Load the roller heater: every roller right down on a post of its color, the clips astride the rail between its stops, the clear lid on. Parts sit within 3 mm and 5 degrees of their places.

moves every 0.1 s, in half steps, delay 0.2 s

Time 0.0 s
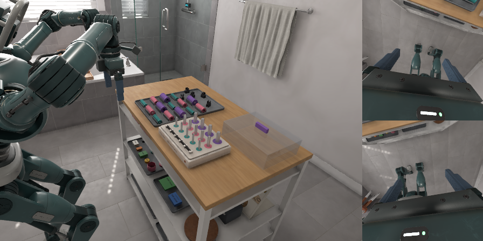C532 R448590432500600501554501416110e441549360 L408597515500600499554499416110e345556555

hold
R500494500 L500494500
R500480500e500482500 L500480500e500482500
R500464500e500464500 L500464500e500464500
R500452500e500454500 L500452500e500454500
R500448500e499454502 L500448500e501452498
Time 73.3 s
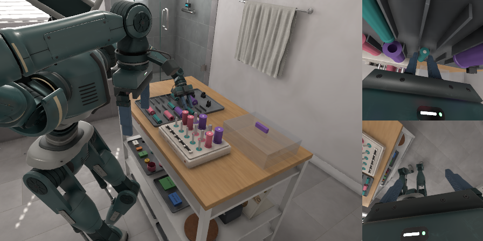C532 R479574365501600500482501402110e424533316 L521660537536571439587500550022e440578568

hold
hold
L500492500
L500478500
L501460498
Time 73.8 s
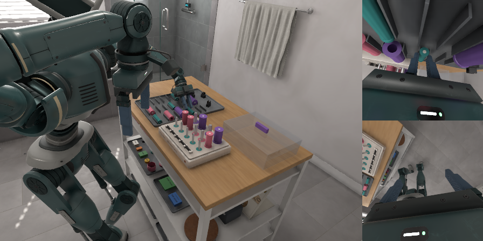C532 R479574365501600500482501402110e424533316 L521660537535571439587500550020e440578568

L500448496503502499500e472500504
L501446491509508496500e471502501
L500448486518514495500e477502502
L500450477525518494500
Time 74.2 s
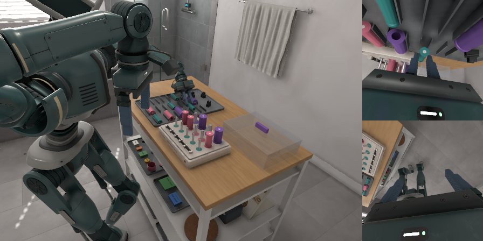C532 R479574365501600500482501402110e424533317 L521651536535572440587498549020e436577569

L500452467529522492500
L501454458531524491500
L500456451531522491500
L502458440531522491500
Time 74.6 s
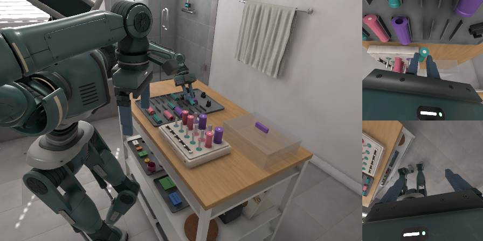C532 R479574365501600500482500402110e424533316 L521640530531581450593486534020e432577569

L501460430531524491500
L501462423531524491500
L500466417529522492500
L500468413530522490500
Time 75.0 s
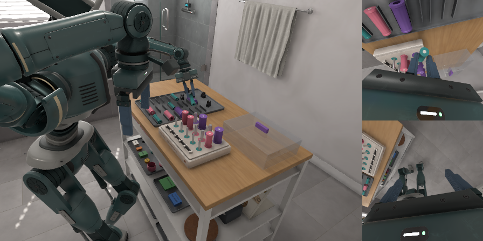C532 R479573365501600500482500402110e424533316 L521631516529589465596474513020e436576568

L500472410531524491500
L499476412530524493500e594482462
L499478412530522493500e598474453
L499484412531522491500
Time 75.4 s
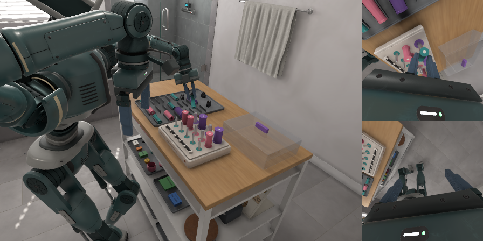C532 R479573365501600500482500402110e424533316 L521625497530594482594468489020e452574565

L500488410531522491500
L500490410530524490500
L499494412530524490500
L500498410531524491500
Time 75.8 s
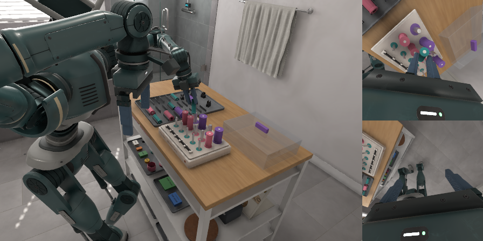C532 R479573365501600500482500402110e424534317 L520621478534594498589468467020e474569552

L499500412530522493500
L498502413530522493500
L499504419531522491500e549478380
L499506426531524491500
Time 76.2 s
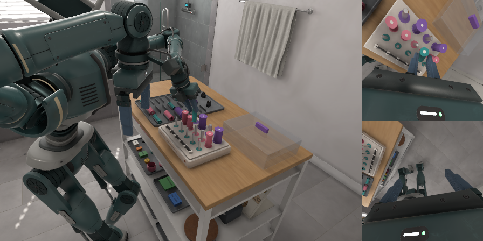C532 R479574365501600500482500402110e424533317 L520621459540590514579473445020e492564529

L499506433530524490500
L499506445530524490500
L498504454530522493500
L500506462530522493500e501490423
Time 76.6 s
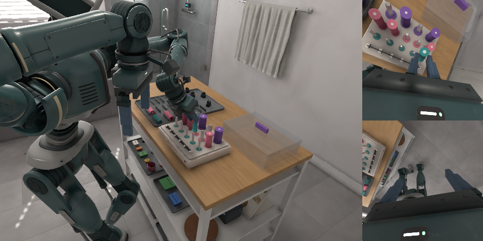C532 R479574365501600500482500402110e424533316 L520623442551581528565485425020e501560500

L499506471528522494500e495480433
L498504480520516494500e491474450
L500502488512510496500e492482467
L500502496e495488482
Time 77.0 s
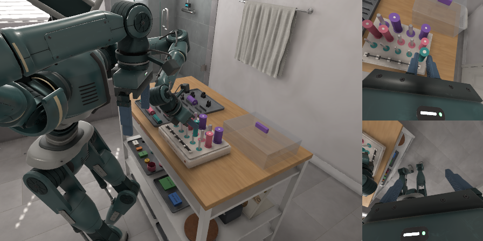C532 R479574365501600500482501402110e424533316 L520624436560572535552498415020e501557485

Le499496494
L500500500500500500500
hold
hold
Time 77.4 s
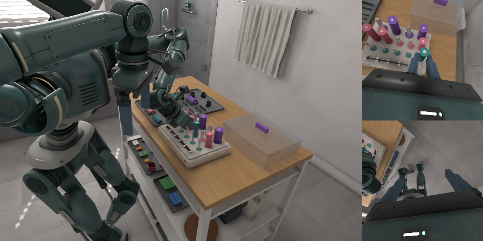C532 R479573365501600500482500402110e424533316 L520624435561571536550500414020e500555483

hold
hold
L517508511
L532516520499500502500
L529520518
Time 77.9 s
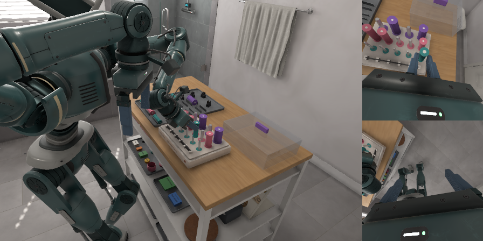C532 R479574365501600500482501402110e424533316 L520624435561571536550500414020e500555483

L515522510
L503524502
L500530500
L500538500
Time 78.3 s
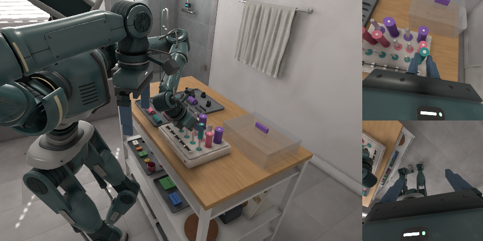C532 R479573365501600500482501402110e424533316 L525629439560571535551500414020e501558487

L500548500
L500546500
L497542501e501520487
L498528499
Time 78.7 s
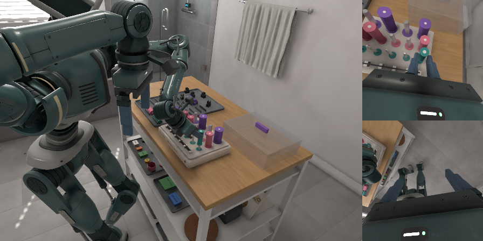C532 R479573365501600500482501402110e424533316 L525638439560571536551500414020e502563485

L500516500
L500506500
hold
hold
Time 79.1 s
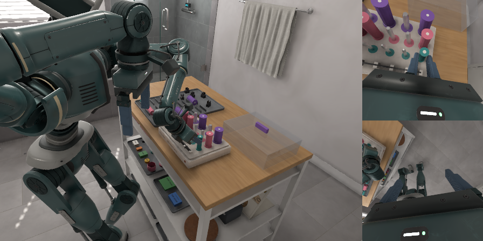C532 R479573365501600500482501402110e424533316 L525643439561571535551500414020e502566484

L500502500500500500510
L500502500500500500509
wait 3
L500500500
hold
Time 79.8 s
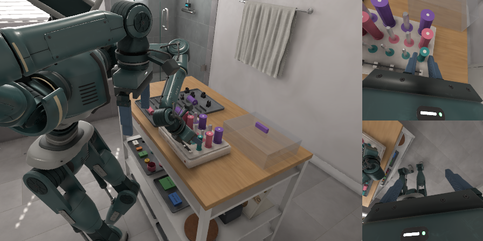C532 R479574365501600500482501402110e424533316 L525643439561571536551500414029e502567483

hold
L500486500
L500472500
L500458500
L501454503497498501500
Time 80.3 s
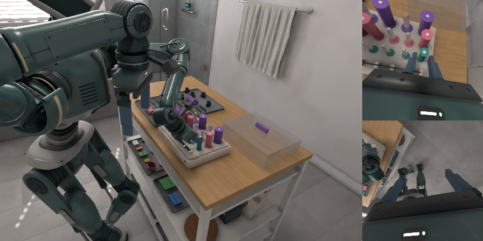C532 R479573365501600500482501402110e424533316 L525640438561571535551500414029e502565484

L497458508491492504500
L496464514482486505509
L492472521475482506500
L490478527471478508500e495484565
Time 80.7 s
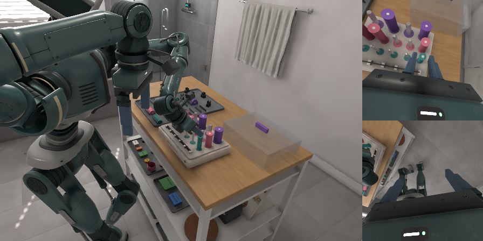C532 R479574365501600500482501402110e424533316 L524632440558574534554497416029e502561488

L486484534469476509500
L483488542469476509500
L481494549469478509500
L477500556470478510500
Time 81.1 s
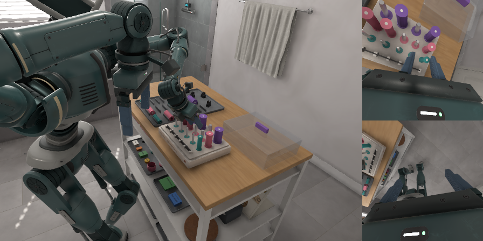C532 R479574365501600501482501402110e424533316 L522627446549584525567483428038e501559501

L473502561470478510500
L473504566469476509500
L470508571470476507500
L469512572470478507500e428522611
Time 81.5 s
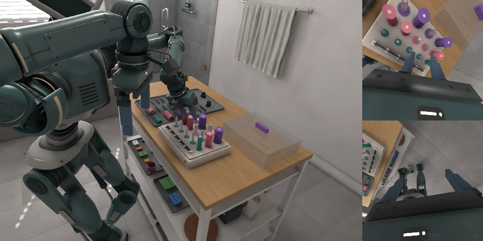C532 R479573365501600501482501402110e424533316 L517627458540591512579473446038e495561522

L470514571469478509500
L472516570470476510500
L470520573470476510500
L469520572469478509500
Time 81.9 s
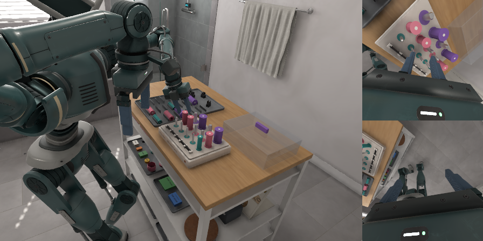C532 R479573365501600501482501402110e424533316 L510629474534594497589467468038e480567546

L469522572469478509500
L471524572470476510500
L471528572470476510500
L470528571469478509500
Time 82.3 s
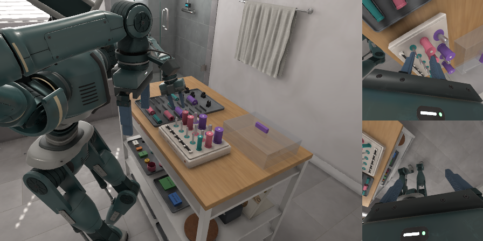C532 R479573365501600501482501402110e424533316 L504634489530593480594468491038e454574564

L471530569469478509500e376518509
L473530566470476510500e394518500
L475530558469476509500
L478530550469478509500
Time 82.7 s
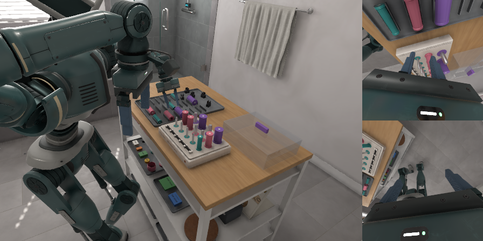C532 R479574365501600501482501402110e424533316 L498640505529589463596475515038e426578569

L482530543470478510500
L485528535471478508500
L486524529471478508500e464518489
L491520522472480506500e469524490
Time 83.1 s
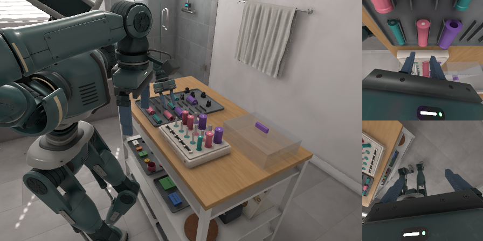C532 R479573365501600500482501402110e424533316 L494646515531580449593487536038e410580568

L493516515480486506500
L496514510488490504500
L498508503
L499502502497498501500
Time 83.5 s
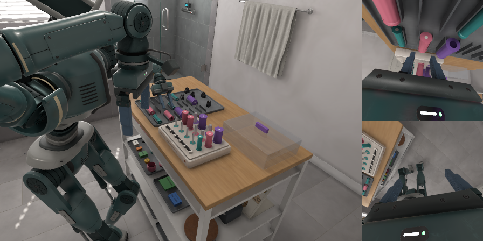C532 R479574365501600500482501402110e424533316 L492651520535571439587499549038e403585565

hold
hold
hold
hold
